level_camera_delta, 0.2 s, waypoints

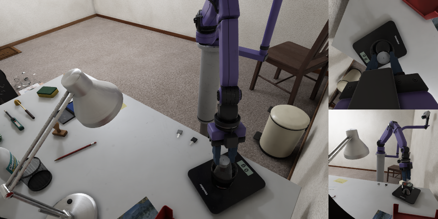R 151 538 362, 3 98 -21, -99 0 -12, 37. Camera 674, -4 67 74, 100 6 0

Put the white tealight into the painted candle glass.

R504502496500500500498
